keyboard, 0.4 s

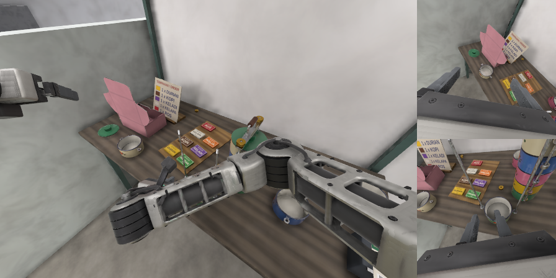R -90 411 263, 18 64 74, 97 0 -23, 34. L -369 168 320, -21 57 79, 97 0 26, 110. Base. Head -5 42. Camera 602, 0 67 74, 100 0 0

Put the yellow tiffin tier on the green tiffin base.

R> d44 r52 s36 i1 e9
